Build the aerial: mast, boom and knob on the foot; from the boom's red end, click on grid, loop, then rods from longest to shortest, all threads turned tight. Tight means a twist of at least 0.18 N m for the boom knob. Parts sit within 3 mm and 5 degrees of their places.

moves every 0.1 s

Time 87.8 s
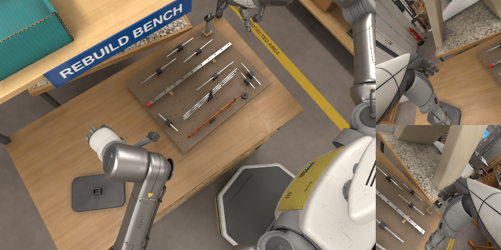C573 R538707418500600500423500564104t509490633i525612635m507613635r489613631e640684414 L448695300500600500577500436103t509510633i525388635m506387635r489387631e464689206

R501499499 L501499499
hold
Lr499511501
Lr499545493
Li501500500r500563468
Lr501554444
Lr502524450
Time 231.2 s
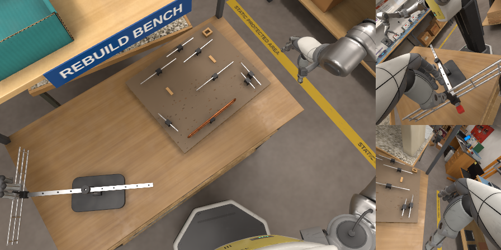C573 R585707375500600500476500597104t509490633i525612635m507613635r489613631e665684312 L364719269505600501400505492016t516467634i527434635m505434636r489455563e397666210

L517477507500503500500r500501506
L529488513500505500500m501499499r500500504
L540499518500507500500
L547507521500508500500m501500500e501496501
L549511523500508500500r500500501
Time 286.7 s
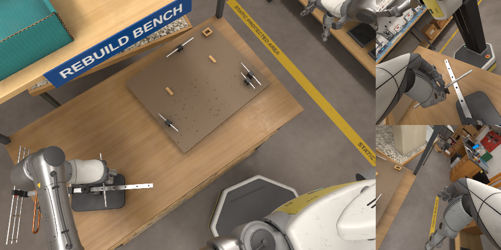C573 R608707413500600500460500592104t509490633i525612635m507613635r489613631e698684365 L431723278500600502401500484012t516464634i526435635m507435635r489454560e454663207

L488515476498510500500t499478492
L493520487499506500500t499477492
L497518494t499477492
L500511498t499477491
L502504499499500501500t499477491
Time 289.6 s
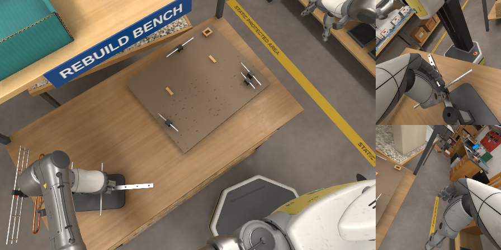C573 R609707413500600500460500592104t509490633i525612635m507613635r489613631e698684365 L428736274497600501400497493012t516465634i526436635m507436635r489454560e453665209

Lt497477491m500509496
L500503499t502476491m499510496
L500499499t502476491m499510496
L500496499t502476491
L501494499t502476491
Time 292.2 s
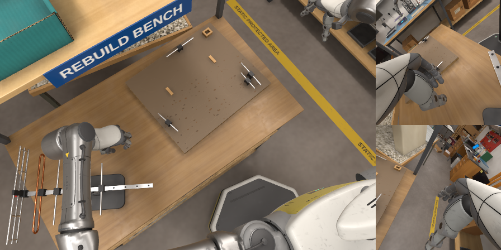C573 R608707413500600500460500592104t509490633i525612635m507613635r489613631e698684365 L442730310498600498416497445024t515470634i526429635m507429636r489456571e450665219

L521508548502480500500
L521508547502480500500
L520508547502480500500
L520509547502480500500
L520509547501480500500e499499532
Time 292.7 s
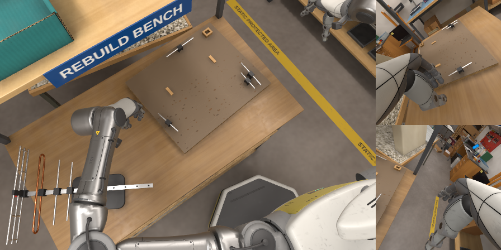C573 R608707413500600500460500592104t509490633i525612635m507613635r489613631e698684365 L452735335499600498441498419024t515470634i526429635m507429636r489456571e449666231

L521509547501481501500
L521508548502480501500
L521509547502480501500
L520509546502480501500
L520508547502480501500e508498544
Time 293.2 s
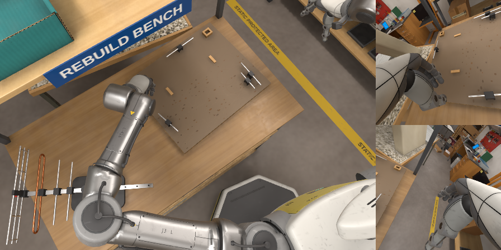C573 R608707413500600500460500592104t509490633i525612635m507613635r489613631e698684365 L462739360500600497473497404024t515470634i526429635m507429636r489456571e450665250

L520509547502480501500
L521508547502480501500
L520509547502480501500
L520509547502481501500
L520510547501481501500
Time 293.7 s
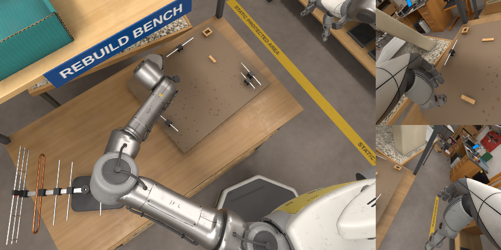C573 R608707413500600500460500592104t509490633i525612635m507613635r489613631e698684365 L472744385500600498508498400024t515470634i526429635m507429636r489456571e456667273

L520509547501480501500e524514552
L519509547501480501500e528515551
L519509547502480501500e533515552
L519510546502480501500
L520509546501480501500
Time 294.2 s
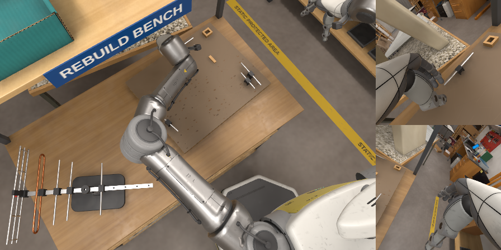C573 R609707413500600500460500592104t509490633i525612635m507613635r489613631e698684365 L482749410501600499542498409024t515470634i526429635m507429636r489456571e471674299

L519509546501480501500
L518508544501481502500
L515507535501485502500
L511504524501489502500
L505502511501494501500
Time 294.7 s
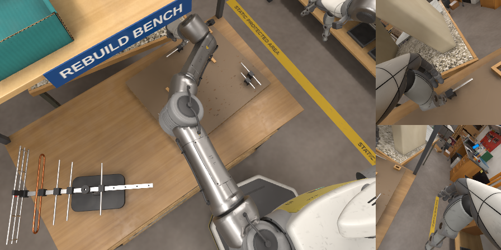C573 R609707413500600500460500592104t509490633i525612635m507613635r489613631e698684365 L490752428501600499565499424024t515470634i526429635m507429636r489456571e494684319

hold
hold
L499499498501500501500
hold
hold
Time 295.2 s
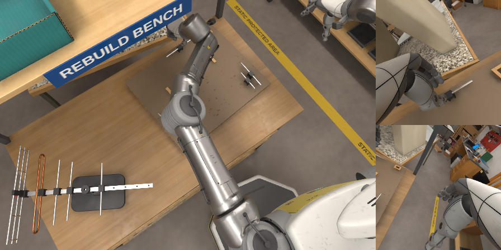C573 R609707413500600500460500592104t509490633i525612635m507613635r489613631e698684365 L490753429500600500565500424024t515470634i526429635m507429636r489456571e496685320

hold
hold
L499499497
L498499496
hold
hold
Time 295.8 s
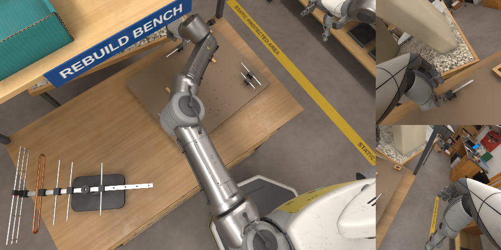C573 R609707413500600500460500592104t509490633i525612635m507613635r489613631e698684365 L489753428500600500565500424024t515470634i526429635m507429636r489456571e495685320

hold
L500506499
L499514500
L499520500e509516505
L500520499e507514504
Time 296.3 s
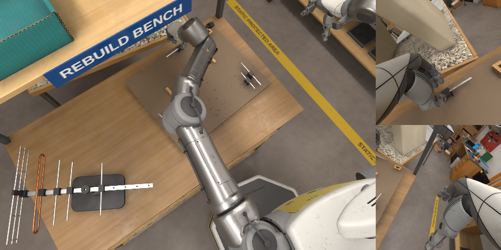C573 R609707413500600500460500592104t509490633i525612635m507613635r489613631e698684365 L489759429500600500565500424024t515470634i526429635m507429636r489456571e496688321

L500516498e506512504
L500511498
L500506498
hold
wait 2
L500500497t500498501i500503500m500504500
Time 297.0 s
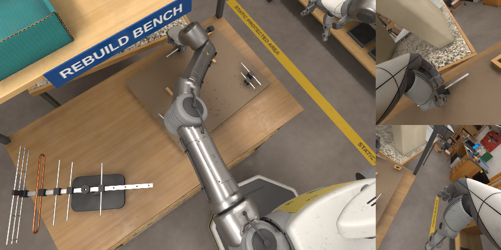C573 R609707413500600500460500592104t509490633i525612635m507613635r489613631e698684365 L489763429500600500565500424024t515470634i526429635m507429636r489456571e497691321

Lt501497501i500505500m500505500
L499500498t501496500m500506500
Lt501495500i500505500m500506500
Lt501495500i500505500m500506500
L500498498t500500499i500505500m500500499
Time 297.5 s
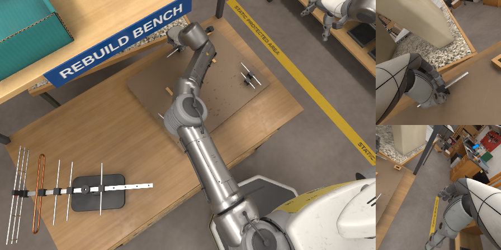C573 R609707413500600500460500592104t509490633i525612635m507613635r489613631e698684365 L489764429500600500565500424015t516467635i526435636m507436636r489456571e497691321

L500495498t501491497i499503498m500505497
L500489497t502481494i498506497m500509496r500500497
L498479491500503500500t503474491i498509496m499512495
L495472483500506500500t502476491i498510496r500500497
L489473470500511500500t502476491i498511496m499512494r500500497
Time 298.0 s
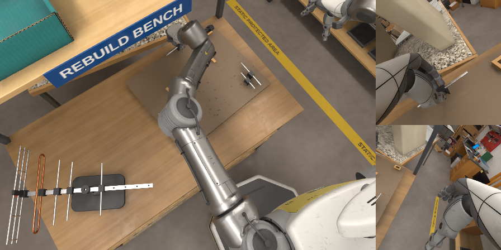C573 R609707413500600500460500592104t509490633i525612635m507613635r489613631e698684365 L489758427499600500563500422012t516465634i525436635m507436636r489456568e491685318

L486480458500516499500t502477492r500500497
L483485451500519499500t502477492i499512496m500513494r500500497e451476456
L483487450500520499500t502477492r500499497
L484488450499520499500t502477491r500499497
L484489450499520499500t502477491i498511496r500499497
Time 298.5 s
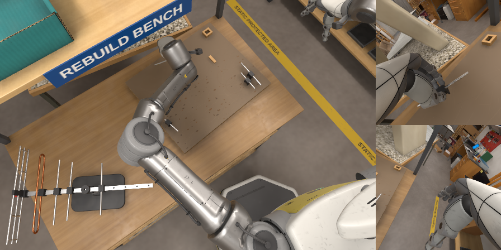C573 R609707413500600500460500592104t509490633i525612635m507613635r489613631e698684365 L481749403499600501534501406012t516465634i526436635m508436635r489455563e467673295

L484489451499520499500t502477491
L483489450499520499500t502477491r500499498
L483489450499520499500t502477492e481484455
L484488450499520499500t502477492r500499499
L485488451499520499500t502477492
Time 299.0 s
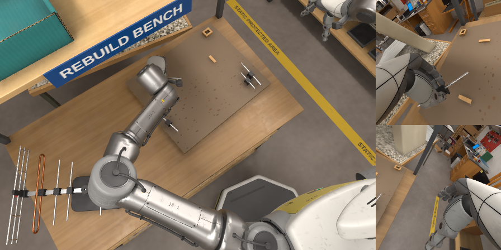C573 R608707413500600500460500592104t509490633i525612635m507613635r489613631e698684365 L472743378499600501499501400012t516465634i526436635m508436635r489454560e455666269

L484488451499520499500t502477491
L484488450499520499500t502477491
L484488450499520499500t502477491
L485488451499520500500t502477492
L485488451499520500500t502477492
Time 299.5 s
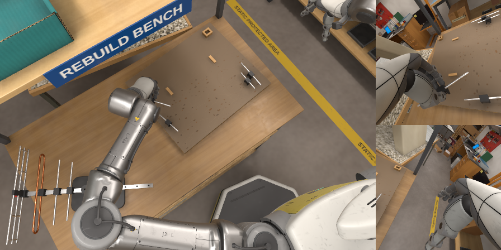C573 R608707413500600500460500592104t509490633i525612635m507613635r489613631e698684365 L464737353499600501465501406012t516465634i526436635m508436635r489454560e450663245

L484489451498520499500t502477492
L484488451498520499500t502477492
L484488451499520499500t502477492
L485488451499520500500t502477492
L485488451499520500500t502477492
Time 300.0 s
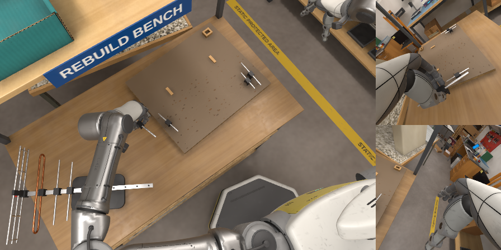C573 R608707413500600500460500592104t509490633i525612635m507613635r489613631e698684365 L456732328499600501434500425012t516465634i526436635m508436635r489454560e450664225

L484488451499520499500t502477492
L484488451498520499500t502477492
L484488452498520500500t502477492
L484488451499520500500t502477492
L484488451499520499500t502477492
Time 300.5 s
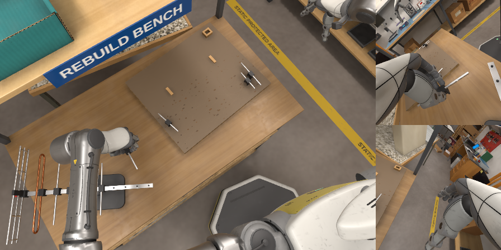C573 R608707413500600500460500592104t509490633i525612635m507613635r489613631e698684365 L448726303499600501412500452012t516465634i526436635m508436635r489454560e452663212

L485488451499520499500t503477492
L485489452499520500500t503476492
L485493454498519500500t503477492
L487498458498517500500t503477492m498513494
L491509469499512500500t503477492
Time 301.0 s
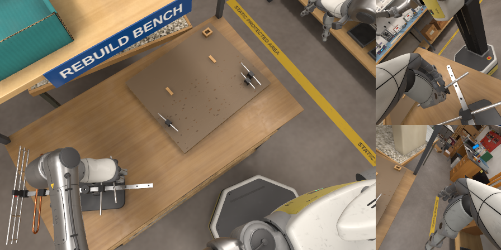C573 R608707413500600500460500592104t509490633i525612635m507613635r489613631e698684365 L440722279500600501401500484012t516465634i526436635m507436635r489454560e456663203

L495519481499508500500t503477492
L498520491t503476491
L500514497t503476491
L501507499t503476491
Lt503477491
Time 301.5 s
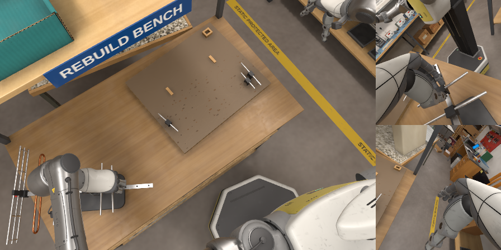C573 R608707413500600500460500592104t509490633i525612635m507613635r489613631e697684365 L438731274500600501400500491012t516465634i526436635m506437635r489454560e455663203

Lt502477491
Lt502477491
Lt502477491
Lt502477491
Lt502477492
L502499501t502477492
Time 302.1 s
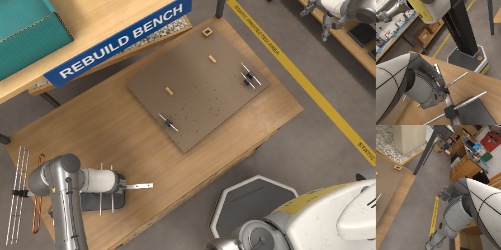C573 R608707413500600500460500592104t509490633i525612635m507613635r489613631e698684365 L438731274500600500400500491012t516465634i526436635m506437635r489454560e455663203

Lt502477492
Lt502477491m500512494
Lt502476491
Lt502477491
L501499500500501500500t502477492
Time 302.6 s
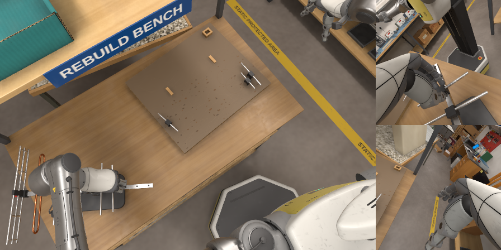C573 R608707413500600500460500592104t509490633i525612635m507613635r489613631e698684365 L439731275500600500400500491012t516465634i526436635m507437635r489454560e455663203

L499499501501502501500t502477492
L498500501502502501500t502477492
L499503500t502477492
L501505500t502477492i498510497
L501506500t502477492
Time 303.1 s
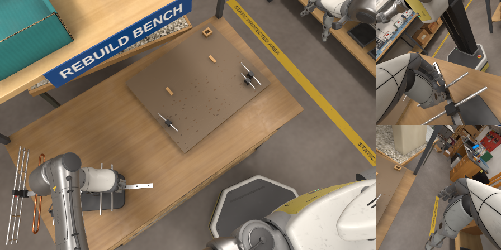C573 R608707413500600500460500592104t509490633i525612635m507613635r489613631e698684365 L438732275499600502400499493012t516465634i526436635m507437635r489454560e455664204

L501505499500501500500t502476492
L501506499t502477492i498510496
L501506499t502477492
L501507500t502477491
L501507500t502477491
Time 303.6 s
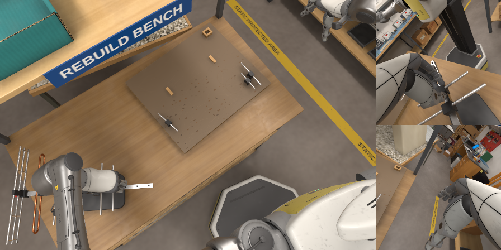C573 R608707413500600500460500592104t509490633i525612635m507613635r489613631e698684365 L438736275499600502400500494012t516465634i525436635m507437635r489454560e455664205

L501508500t502477492
L501509500t502476492
Lt502476492
L500505500t502476492i498510497
L500501499t503475491
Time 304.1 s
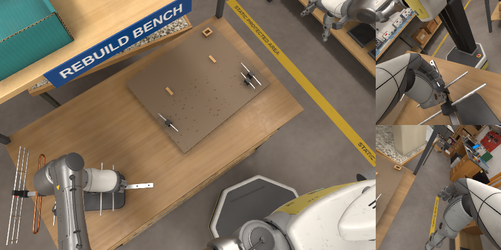C573 R609707413500600500460500592104t509490633i525612635m507613635r489613631e697684365 L438736275499600502400499494012t516466634i525437635m507438634r489454560e454664205

L500498499t503475491
L500495499t503475491
L500493499t502475491
L501494499t502476491
Lt502476492
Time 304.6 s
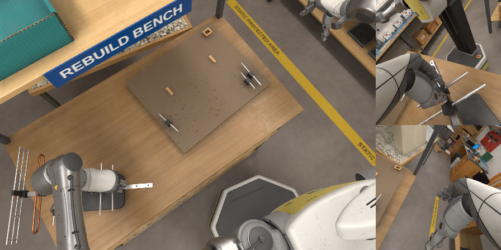C573 R608707413500600500460500592104t509490633i525612635m507613635r489613631e698684365 L438735275500600502400500494012t516466634i525437635m507437635r489454560e455664205

Lt502476491
Lt502476491
Lt501485496i499506498m499507497
L502498499t500497500i500501500m500501500
L502499499t500501500i500499500m500499500
hold
L501496499t500500499i500499499m500500499
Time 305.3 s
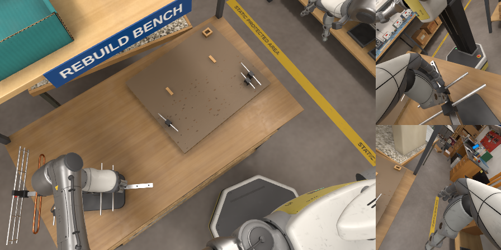C573 R608707413500600500460500592104t509490633i525612635m507613635r489613631e698684365 L438735275499600502400500494016t515468635i525435635m507436635r489454560e455664205

L501489500t500500499i500499500m500499500
L503482501t499504500i500496500m500496500
L507476505500499500500t499504500i500495500m500493500r500502504
L515478512500498500500t500502500r500501506
L525487522500497500500r500501506
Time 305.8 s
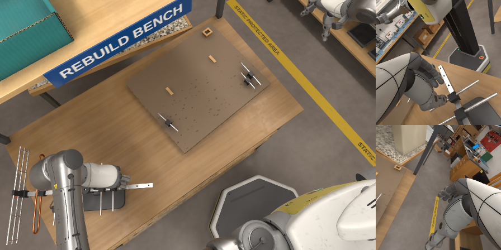C573 R608707413500600500460500592104t509490633i525612635m507613635r489613631e698684365 L442726279499600502400499492025t515471634i525430635m507429635r489455565e455663204

L533497531500496500500t500499500r500501506
L537504535500496500500i501499500r500501505
L540507537500496500500m499500500r500501504
L541508537500495499500
L541508536501495499500
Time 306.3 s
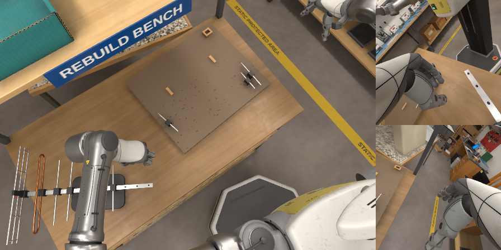C573 R608707413500600500460500592104t509490633i525612635m507613635r489613631e697684365 L461729298499600501401499484025t515470634i526429635m507428635r489457571e452664212

L541508537501495499500
L541509537501495500500e494501531
L541509537501495500500
L541508537501496499500
L540508537501496499500
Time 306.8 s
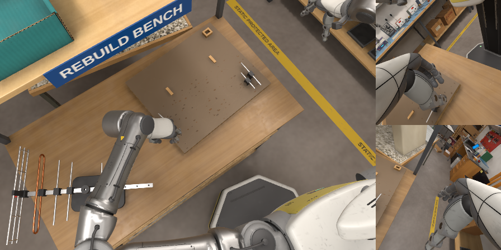C573 R608707413500600500460500592104t509490633i525612635m507613635r489613631e698684365 L482734317499600500403499476025t515470634i526429635m506428635r489457571e449665228

L540509537501495500500
L541509537501495500500e500503543
L541508537501495500500
L541508537501495500500
L541508537501495499500
